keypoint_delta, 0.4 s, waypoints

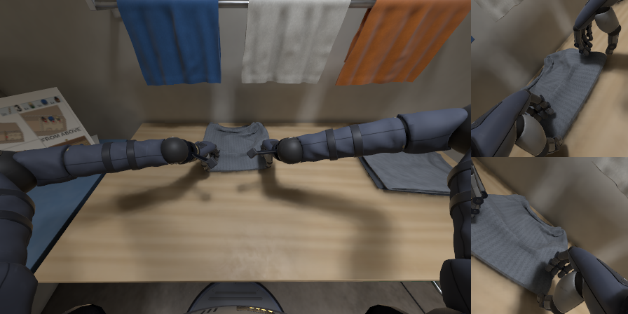R 122 467 436, -2 99 15, -9 -15 98, 42, tips 15 19 124, 21 75 125, 4 75 125, -12 76 122, -28 78 109. L -94 467 419, 6 99 14, -42 15 -90, 42, tips 15 -19 124, 21 -75 126, 4 -75 126, -12 -76 121, -28 -78 109. Base. Head 0 46. Camera 1319, 0 72 70, 100 0 0

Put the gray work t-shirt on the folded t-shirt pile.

R500527509500501498500498507t500500500i500500500m500500500r500500500l500500500 L500527505498501496502499504t500500500i500500500r500500500l500500500 B500500500
